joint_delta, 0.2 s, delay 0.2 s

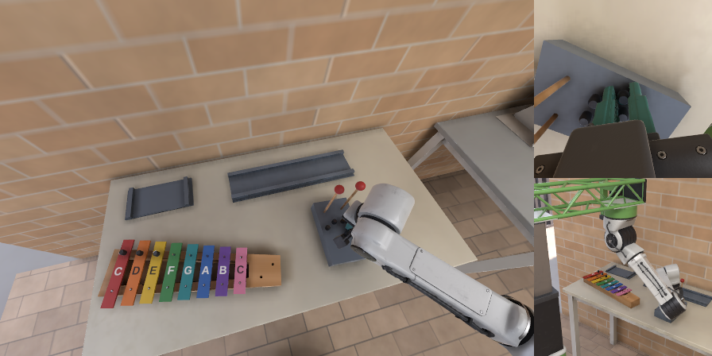R joints 77 49 -121 125 30 -95 99, 696 -46 841, 13 -12 -98, -66 -75 0, 17. Torso joints 518. Base. Camera 509 198 1423, 51 3 -86, 5 -100 0

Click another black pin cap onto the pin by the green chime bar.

R499501503504503495500483 B500500500
